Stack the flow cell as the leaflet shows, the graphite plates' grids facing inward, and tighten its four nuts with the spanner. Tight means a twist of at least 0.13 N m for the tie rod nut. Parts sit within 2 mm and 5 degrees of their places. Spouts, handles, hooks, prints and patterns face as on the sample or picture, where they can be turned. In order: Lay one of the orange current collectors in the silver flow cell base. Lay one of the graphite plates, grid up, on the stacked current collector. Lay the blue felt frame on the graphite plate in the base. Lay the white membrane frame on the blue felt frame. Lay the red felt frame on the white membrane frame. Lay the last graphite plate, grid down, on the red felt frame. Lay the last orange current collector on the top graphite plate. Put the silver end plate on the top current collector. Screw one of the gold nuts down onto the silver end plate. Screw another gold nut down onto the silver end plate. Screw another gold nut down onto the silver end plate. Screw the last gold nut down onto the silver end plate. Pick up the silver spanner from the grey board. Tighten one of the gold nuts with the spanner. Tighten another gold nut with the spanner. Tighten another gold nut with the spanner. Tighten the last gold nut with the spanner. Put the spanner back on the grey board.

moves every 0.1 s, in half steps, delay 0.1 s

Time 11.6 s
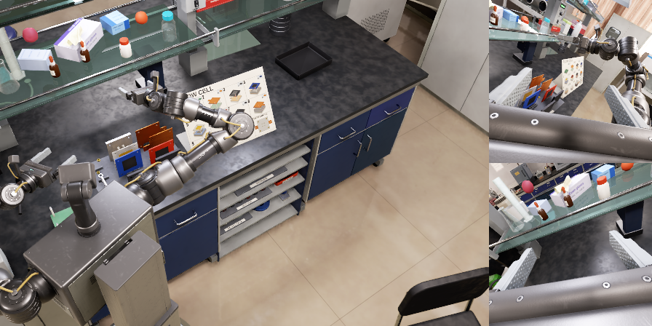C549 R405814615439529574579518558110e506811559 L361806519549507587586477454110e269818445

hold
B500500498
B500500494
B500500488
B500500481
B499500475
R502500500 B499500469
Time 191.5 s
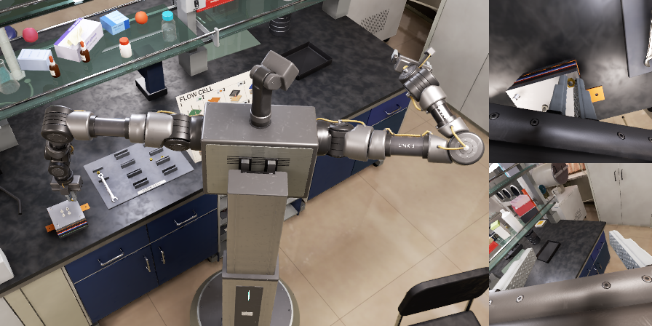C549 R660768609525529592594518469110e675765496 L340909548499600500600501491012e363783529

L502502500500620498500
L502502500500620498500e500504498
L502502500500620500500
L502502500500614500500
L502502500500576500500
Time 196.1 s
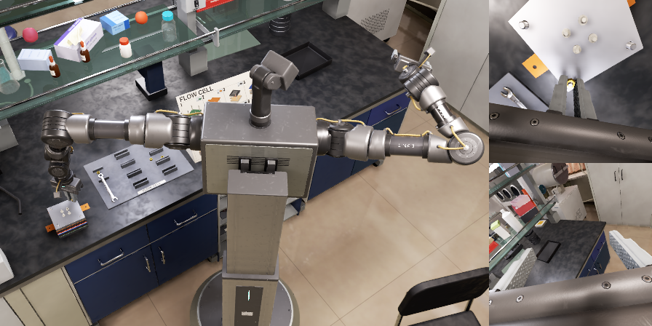C549 R660768609525529592594518469110e675765496 L340909548500600500408500539011e363784526

L502500502500620500500
L502500502500620500500
L502500502500622500500e500502498
L504500501500622500500
L504500501500620500500
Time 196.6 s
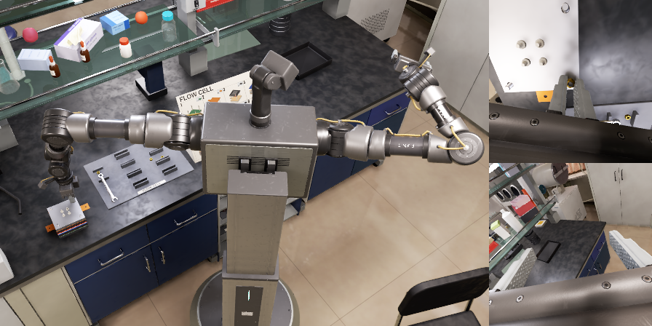C549 R660768609525529592594518469110e675765496 L340910548500600500484500599011e363784527

L504500499500620500500
L504500499500620498500
L504500499500622498500
L504500499500620500500
L504500499500620500500
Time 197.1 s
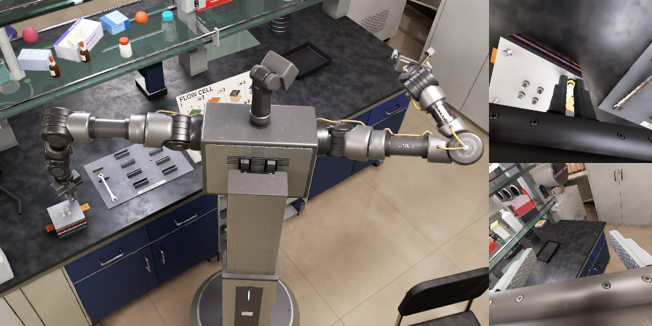C549 R660768609525529592594518469110e675766496 L340910548500600500575500566011e363784528

L504500499500622500500
L502500500500620498500
L502500500500620498500
L502500500500620500500
L502500500500620500500
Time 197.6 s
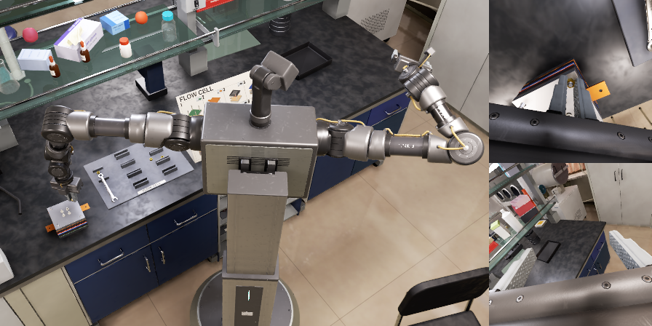C549 R660768609525529592594518469110e675766496 L340910548500600500596500472011e363783530

L502500500500620500500
L502500500500622500500e500502498
L502500500500614500500
L502500500500574500500
L502500500500534498500
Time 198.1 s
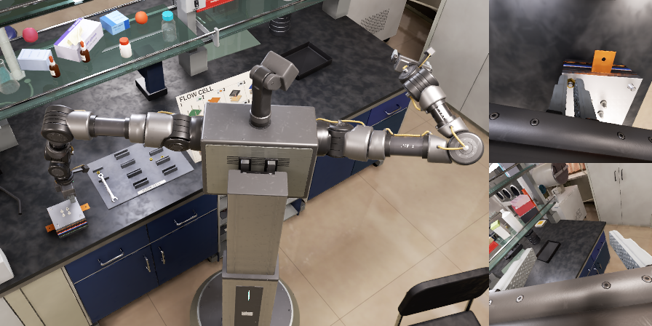C549 R660768609525529592594518469110e675766496 L340910548500600500531501405011e363783530

hold
hold
hold
L502500500500498500509
L502500500500490500500
L502500500500450500500
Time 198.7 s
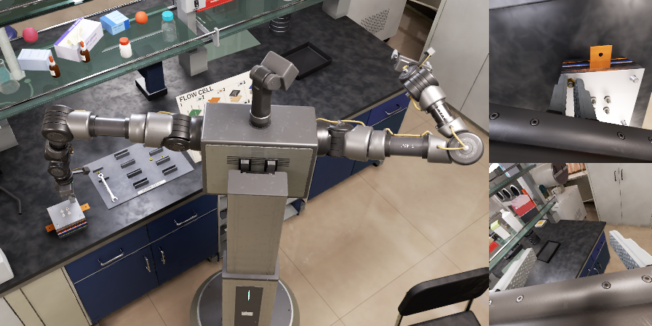C549 R660768609525529592594518469110e675766496 L340910548500600500524500403012e363783530

L500500500500408500500
L500500500498382500500
L498500500500376500500
L500500500500374500500
L500498500500374500500
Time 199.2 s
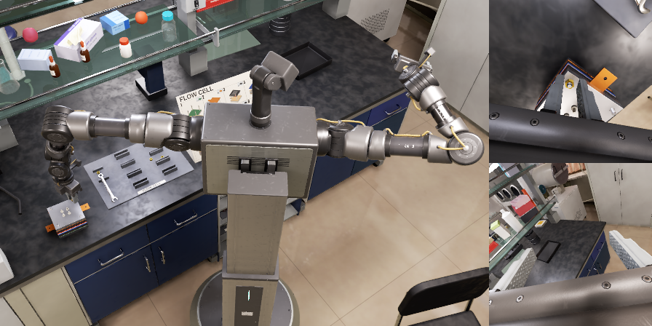C549 R660768609525529592594518469110e675766496 L340910548500600500587500450020e363783530

L500498500500374500500
L500498500500376500500
L500500500500376500500
L500500500500374500500
L500500500500374500500
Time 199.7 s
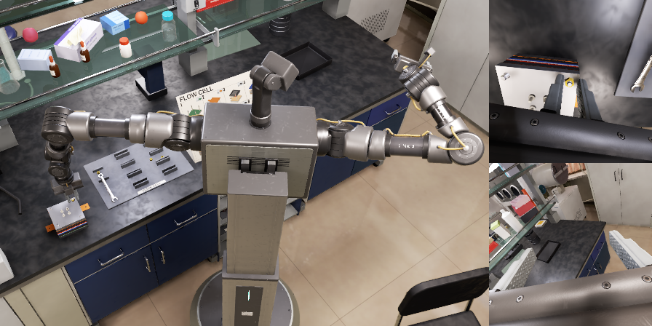C549 R660768609525529592594518469110e675766496 L340910548500600500586500550020e363783529

L500500500500374500500e500502488
L500500500500376500500
L500500500500376500500
L500500498500374500500
L500498500500374500500
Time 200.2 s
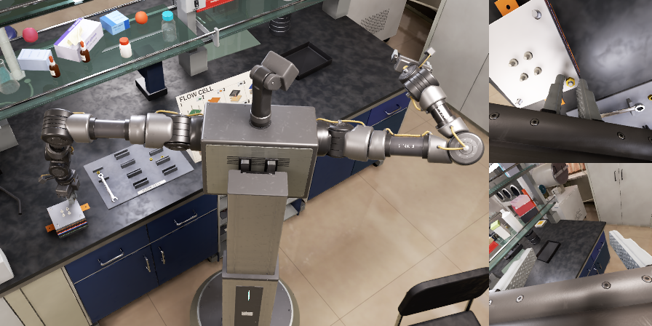C549 R660768609525529592594518469110e675766496 L340910548500600500499500600020e363784527

L500498502500376498500
L500500500500376498500
L500500500500374500500
L500500500500374500500
L500498500500374500500
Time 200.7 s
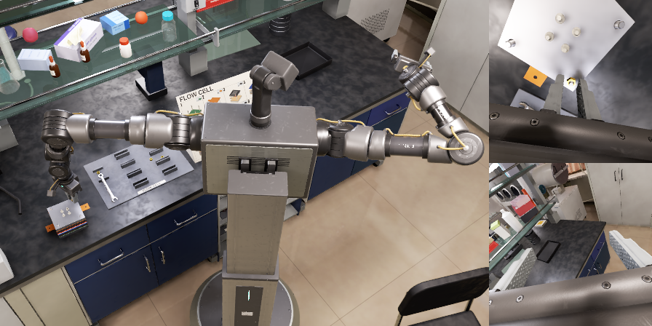C549 R660768609525529592594518469110e675766496 L340909548500600500413500550020e363784527

L500500500500374500500
L500500500500376500500
L500500500500380498497e499506494
L500500500500398498496
L500500500500426500500
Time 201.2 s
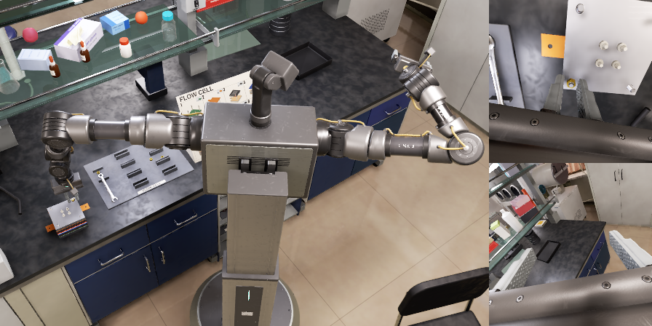C549 R660768609525529592594518469110e675766496 L340909548500600500413500451020e363785526

L500500500500458500497
L500498500500482500500
L500498502500496500497
L500500500500508500500
L502500502500544500500
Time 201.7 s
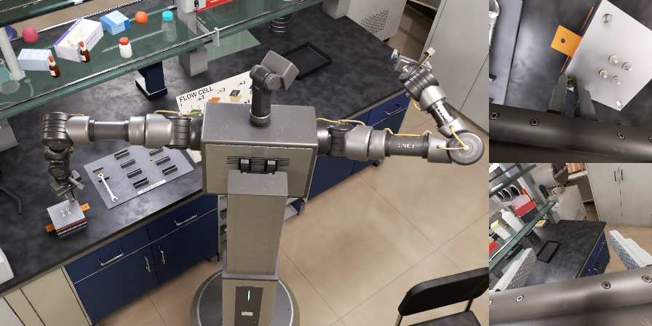C549 R660768609525529593594518469110e675766496 L340909548500600500429500430012e363785525

L502500502500582500500
L502500502500608500500
L502500502500614500500
L502500502500616500500
L502500502500616500500
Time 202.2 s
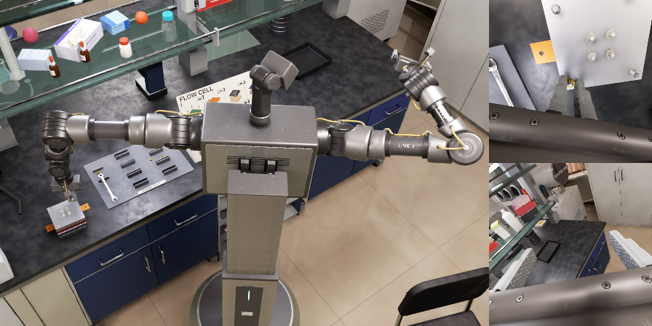C549 R660768609525529593594518469110e675766496 L340910547500600500400500495012e363785526

L502500502500616500500
L502500502500616498500
L502500502500616498500e499502496
Re497496496 L504500501500616500500
L504500501502616500500
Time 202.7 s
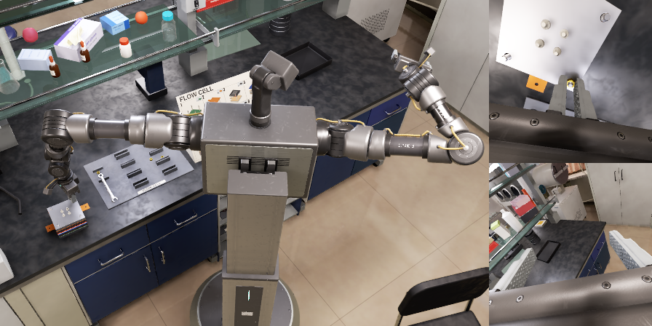C549 R660768609525529592594518469110e675766496 L340910548500600499439500579012e362784527

L504500501500618500500
L504500501500616498500
L504500501500616498500
L504500501500616498500
L504500501500616500500
